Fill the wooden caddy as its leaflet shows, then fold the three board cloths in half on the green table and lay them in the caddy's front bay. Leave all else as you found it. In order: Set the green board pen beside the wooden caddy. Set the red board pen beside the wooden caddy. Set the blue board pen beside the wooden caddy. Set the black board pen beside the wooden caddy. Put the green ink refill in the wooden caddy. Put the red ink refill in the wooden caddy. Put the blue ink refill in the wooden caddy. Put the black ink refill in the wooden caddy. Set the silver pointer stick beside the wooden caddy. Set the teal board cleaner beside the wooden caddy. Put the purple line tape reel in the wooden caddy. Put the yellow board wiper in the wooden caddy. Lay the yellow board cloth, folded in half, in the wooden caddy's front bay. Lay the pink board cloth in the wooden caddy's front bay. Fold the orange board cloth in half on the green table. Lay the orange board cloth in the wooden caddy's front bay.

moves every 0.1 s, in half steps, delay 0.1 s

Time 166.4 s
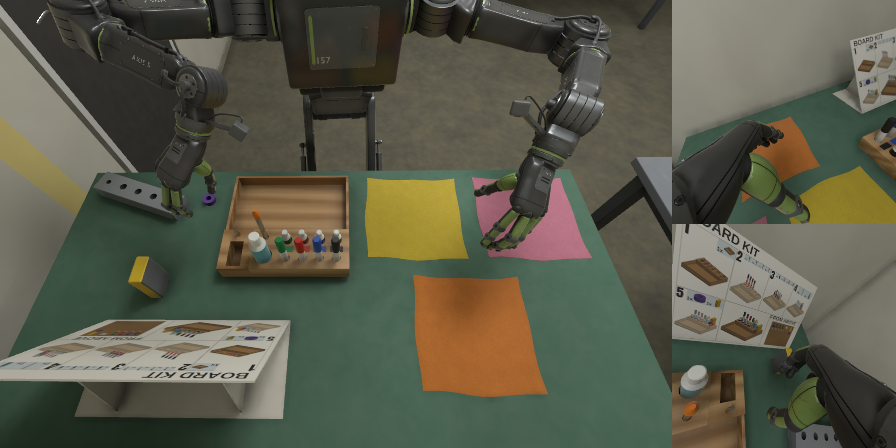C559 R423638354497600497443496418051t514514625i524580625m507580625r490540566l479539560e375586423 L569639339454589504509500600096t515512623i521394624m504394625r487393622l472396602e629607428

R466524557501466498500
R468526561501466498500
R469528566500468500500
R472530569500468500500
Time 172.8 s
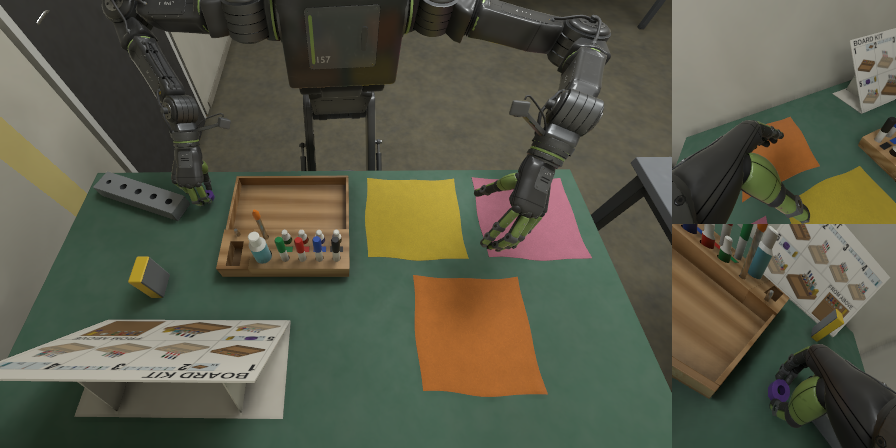C559 R407681387500600497500497400027t515525624i524566626m507567625r490541557l479541552e369606473 L569639339454589504509500600096t515512623i521394624m504394625r487393622l472396602e629607428

R500452500
R500454500r500501499l500501499
R501454498
R505452496
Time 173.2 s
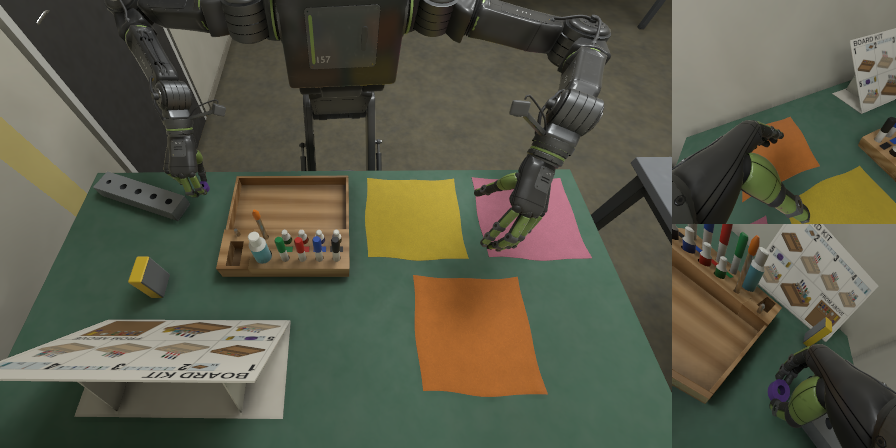C559 R407670387500600497500497400027t515525624i524566626m507567625r490542556l478542551e370605477 L569639339454589504509500600096t515512623i521394624m504394625r487393622l472396602e629607428

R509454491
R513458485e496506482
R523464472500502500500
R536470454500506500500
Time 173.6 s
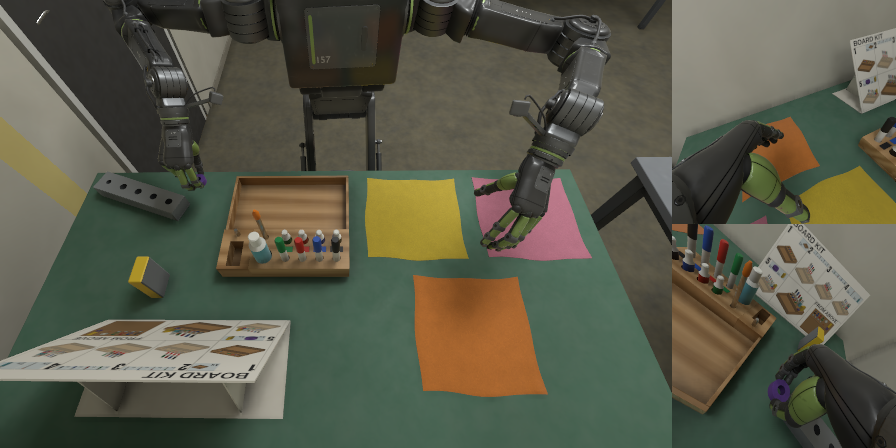C559 R410661384500600497500497400027t515525624i524566626m507567625r490542556l478542551e370605476 L569639339454589504509500600096t515512623i521394624m504394625r487393622l472396602e629607428

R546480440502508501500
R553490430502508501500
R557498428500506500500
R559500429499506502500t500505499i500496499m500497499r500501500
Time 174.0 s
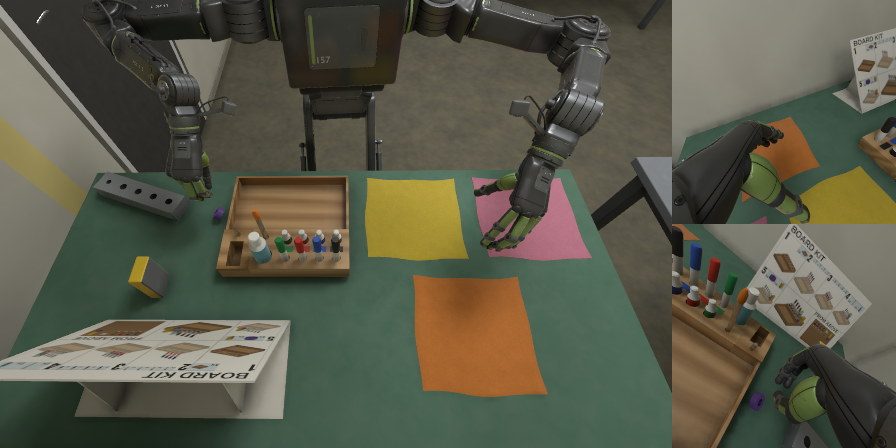C559 R420658370499600498494498400007t516538621i523559624m506561623r490542556l478542551e367603453 L569639339455589504509500600096t515512623i521394624m504394625r487393622l472396602e629607428

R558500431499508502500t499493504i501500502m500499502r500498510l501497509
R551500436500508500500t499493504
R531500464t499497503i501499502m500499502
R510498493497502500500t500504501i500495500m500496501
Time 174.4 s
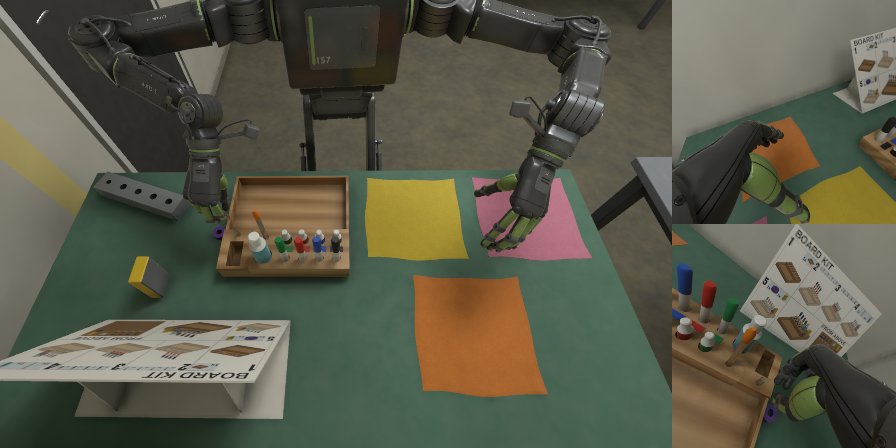C559 R432658356499600498489498401011t515533624i524558626m506560625r490540565l479539559e372600427 L569640339455589504509500600096t515512623i521394624m504394625r487393622l472396602e629607428

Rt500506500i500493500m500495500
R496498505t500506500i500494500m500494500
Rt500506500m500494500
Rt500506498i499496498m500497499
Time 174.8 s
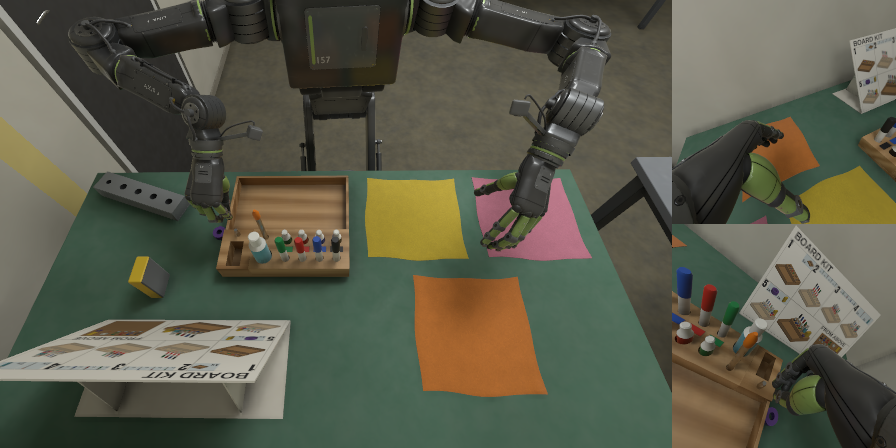C559 R432658356499600497488497401000t515540625i524552626m506554626r490540566l479539560e373600425 L569639339454589504509500600096t515512623i521394624m504394625r487393622l472396602e629607428

Rt500509497i498495498m500496498r500500498l500500499
Rt501504498i500502500
Rt500488502i502520504m498490487r500500499
Rt500471503i498541503m498486470
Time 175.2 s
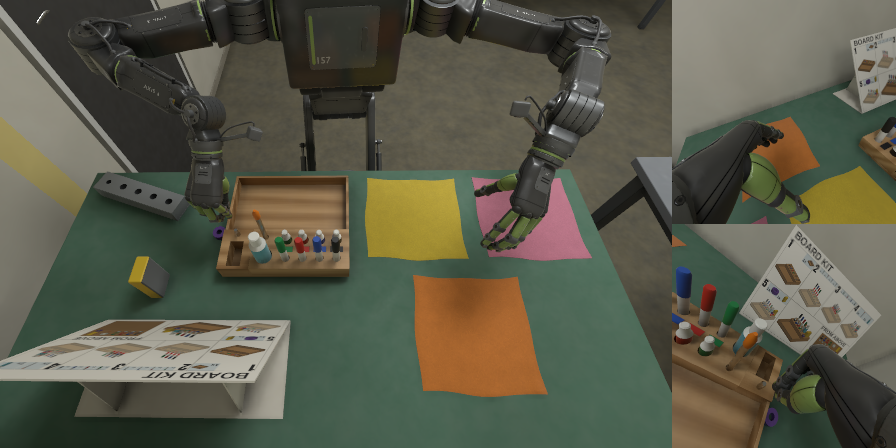C559 R432658355499600497488497401000t515539625i524552626m507549622r490540564l478539559e373600425 L569640339454589504509500600096t515512623i521394624m504394625r487393622l472396602e629607428

Rt498457500i494550499m498492459r500500501
Rt501463498i492539496m501502465r500500502l500500501
Rt501476496m502504483
Rt501486497i497510497m501503493
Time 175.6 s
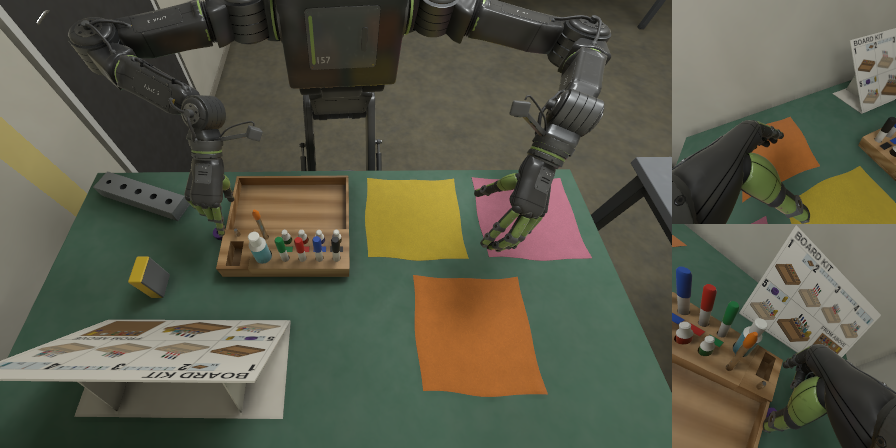C559 R432658355499600497488497401058t515498626i517599626m505542579r490540566l478539559e373600425 L569640339454589504509500600096t515512623i521394624m504394625r487393622l472396602e629607428

Rm501501497
hold
Rt500505501i499497501
R498498503t500511501i499488501
R495498504t500514501
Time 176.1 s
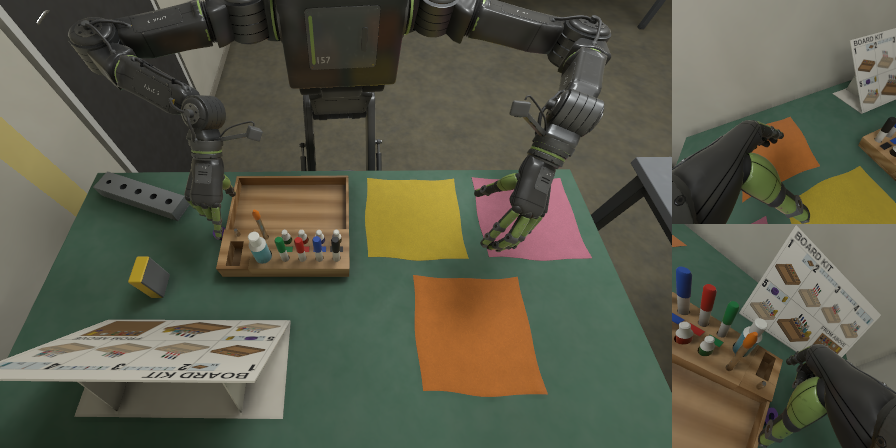C559 R432658355499600497488497401069t515489623i515604624m506543574r490540566l478539560e373600425 L569640339454589504509500600096t515512623i521394624m504394625r487393622l472396602e629607428

R488500506500498500500t500512497i500488496
R481502506501496498500t500511491i500489488
R475502507501494498500t501513483i501487483
R471502509503494500500i501491487
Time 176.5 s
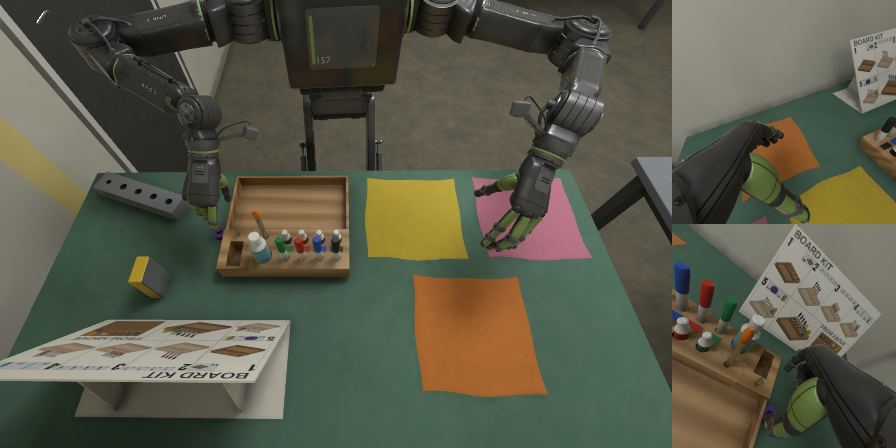C559 R429659356499600498490497400039t515509619i515583617m506543574r490540566l478539560e371601430 L569640339454589504509500600096t515512623i521394624m504394625r487393622l472396602e629607428

R470504510503492500500t499502498i500500501
R471506509501492498500t499500498i500500498
R474512508501494498500t499502499i500498498r500500499
R477516508503494500500t500506497i501494495m500500498r500500498l501500498
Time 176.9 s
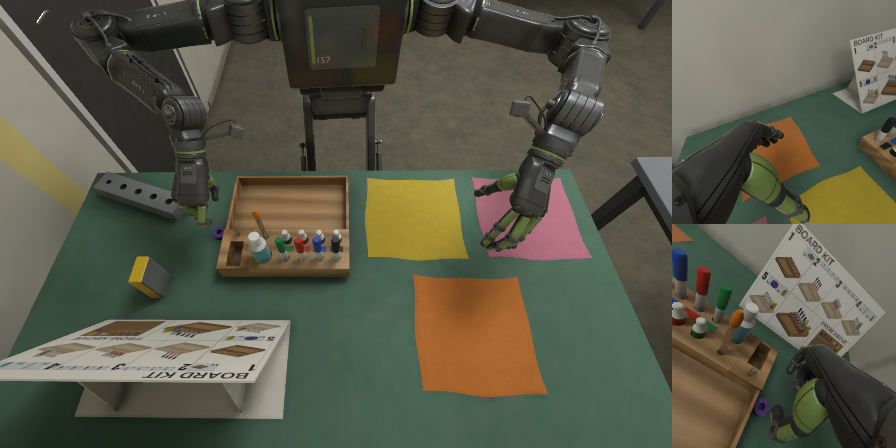C559 R423660358500600499496499400032t515514611i515579612m506543574r490540566l478539560e369601436 L569640339454589504509500600096t515512623i521394624m504394625r487393622l472396602e629607428

R481520509t500501498i500500499m500501500r500499500l501500500
R486524505500498500500t501502498i500499499r500500501
R490526503t501499498i500501500m500500501r500500501l500500501
R495528504
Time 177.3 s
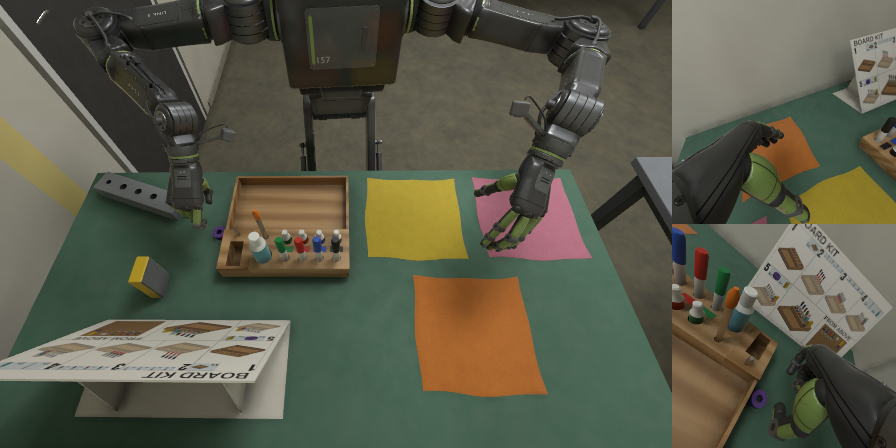C559 R419665359500600500499500400027t516518607i516576607m506544574r490540566l479539559e369602439 L569640339454589504509500600096t515512623i521394624m504394625r487393622l472396602e629607428

R499526504t500499500
R500522503
R500514503
R500508503
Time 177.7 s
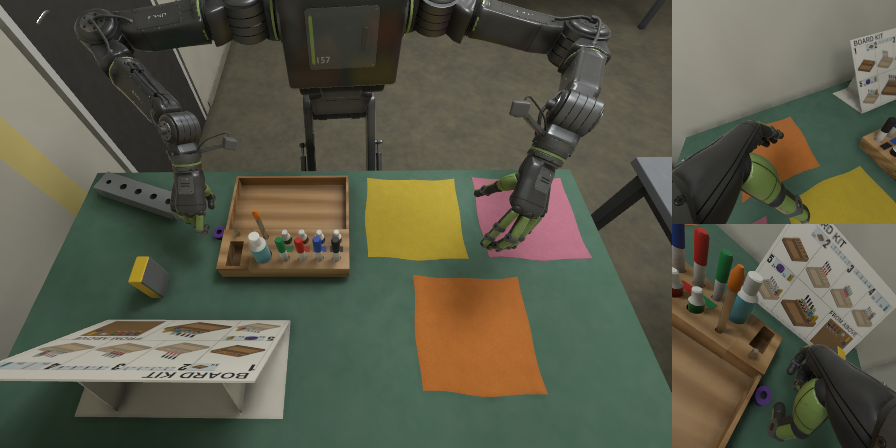C559 R419671359500600500499500400027t516517607i516576607m506543574r490540566l479539560e369603439 L569640339454589504509500600096t515512623i521394624m504394625r487393622l472396602e629607428

R502504501
R500500500
hold
hold
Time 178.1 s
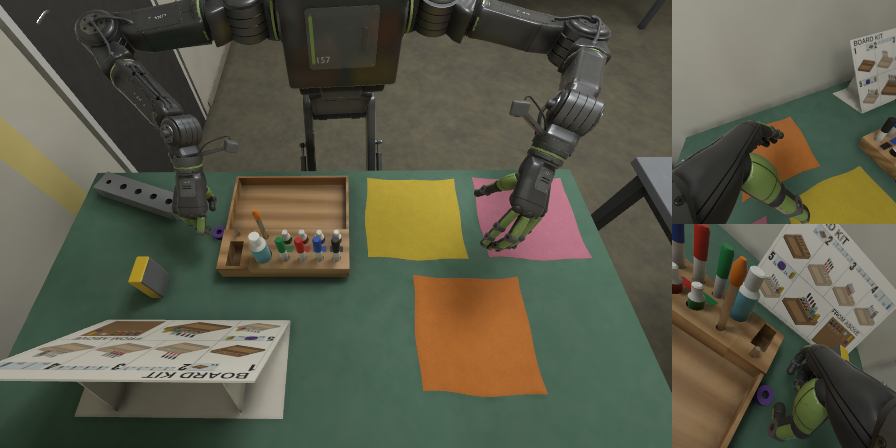C559 R419672359500600500499500400028t516517607i516576607m506543574r490540566l479539560e369603438 L569640339454589504509500600096t515512623i521394624m504394625r487393622l472396602e629607428

R500500503
R500504503
R500512503
R502518501
R502524501
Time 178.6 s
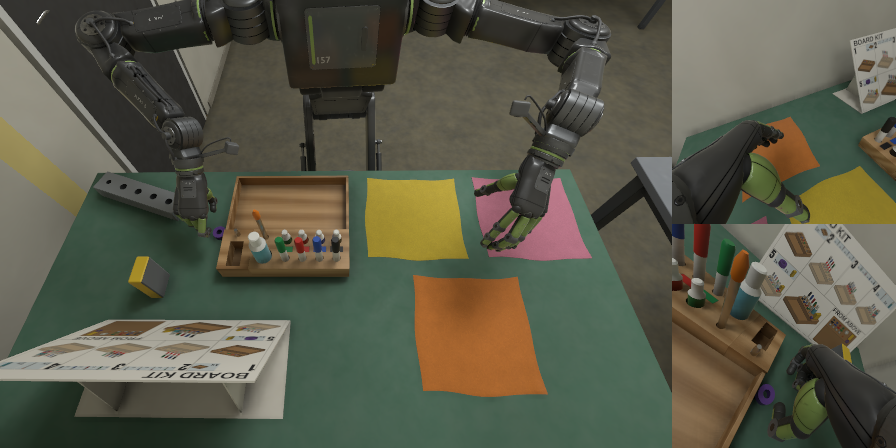C559 R419675359500600500499500400028t516517607i516576607m506543574r490540566l479539560e369604437 L569640339454589504509500600096t515512623i521394624m504394625r487393622l472396602e629607428

R500528503
R499532502
R499532502
R500532503
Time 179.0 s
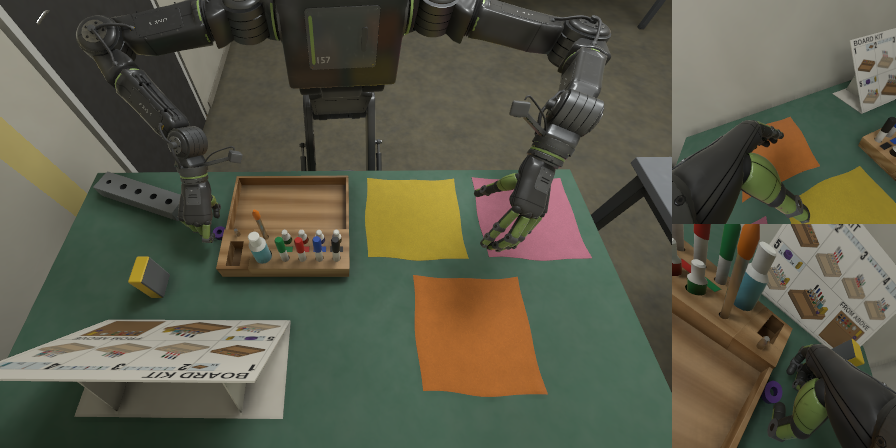C559 R419682359500600500499500400028t516517607i516576607m506543574r490540566l479539560e370605435 L569640339454589504509500600096t515512623i521394624m504394625r487393622l472396602e629607428

R500532503
R502526501
R502518501
R500512503
